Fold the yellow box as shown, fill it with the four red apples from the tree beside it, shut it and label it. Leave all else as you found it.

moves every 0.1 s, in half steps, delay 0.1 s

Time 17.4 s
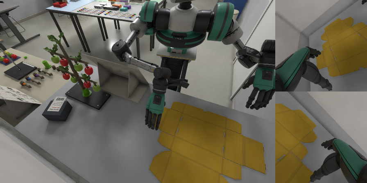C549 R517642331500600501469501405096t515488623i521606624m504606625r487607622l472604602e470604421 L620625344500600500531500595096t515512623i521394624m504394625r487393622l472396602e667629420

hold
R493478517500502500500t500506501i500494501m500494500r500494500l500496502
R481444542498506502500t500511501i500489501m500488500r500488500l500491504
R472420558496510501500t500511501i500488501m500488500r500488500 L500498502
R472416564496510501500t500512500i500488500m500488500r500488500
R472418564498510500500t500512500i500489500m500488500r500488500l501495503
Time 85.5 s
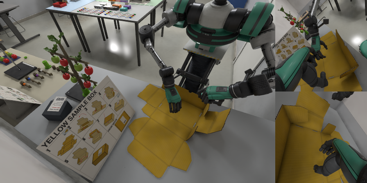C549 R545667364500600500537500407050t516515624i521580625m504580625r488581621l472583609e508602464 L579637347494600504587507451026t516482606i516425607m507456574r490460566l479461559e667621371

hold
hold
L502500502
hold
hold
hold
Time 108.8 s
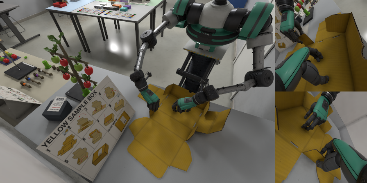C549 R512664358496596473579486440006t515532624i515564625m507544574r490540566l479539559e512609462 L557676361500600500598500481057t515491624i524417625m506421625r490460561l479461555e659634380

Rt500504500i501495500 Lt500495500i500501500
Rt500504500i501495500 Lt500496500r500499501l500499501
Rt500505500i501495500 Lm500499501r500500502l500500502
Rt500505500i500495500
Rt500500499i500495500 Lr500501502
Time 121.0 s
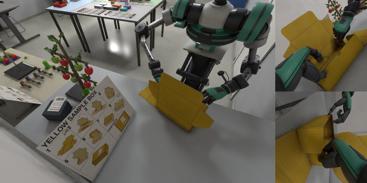C549 R528666378471576442582489444000t514546622i516557626m507545563r490543556l478542551e502611497 L580657360452587486583550525033t516474623i523425625m506426624r490460561l479460555e682651425

L493504491t499500500i500503500m500503501l500500498
L493504491500500502500t499500500r500499498
Lr500498500l500499500
L496504497t499500500m500501500l500500501
Lt500501500m500500501r500499502l500500502
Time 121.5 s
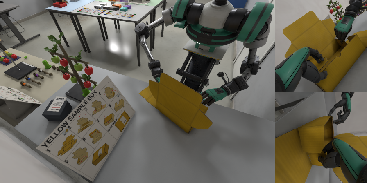C549 R528666378471576442582489444000t514546622i516557626m507545563r490543556l478542551e502611497 L579657359450586485582552524033t515477624i523428625m506428625r490459559l478459554e681651424

Li501499500r500500502l501501502
R498518502499504504500 Lr500501503l501501503
R502518502492510511500
R504520501487516516500 Lt500501500m500499500r500500502
R504520501485518516500 Ll500500501
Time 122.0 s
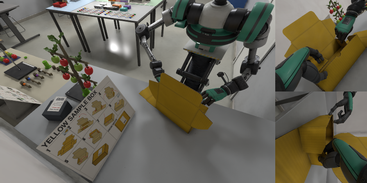C549 R528666378464571439580490441000t514546622i516557626m507545563r490543556l478542551e503614498 L579657359450586485582552524035t516478624i524427625m506428625r490459563l479461557e681651425

R500520502488514514500t508533480i510456470 Lr500500501
R497518504490508515500 Ll500500501
R497518504492502513500
R497518504492500513500 Lr500500501
R498518502494500509500
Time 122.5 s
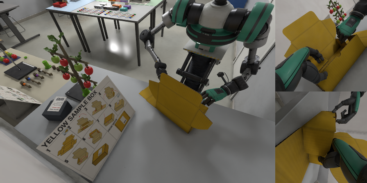C549 R528666378451557434576491436000t514546622i516556626m507545563r490543556l478542551e511626504 L579657359450586485582552524036t516479624i524427625m506428625r490459564l479461558e681651425

hold
R498516502502502502500
hold
hold
hold
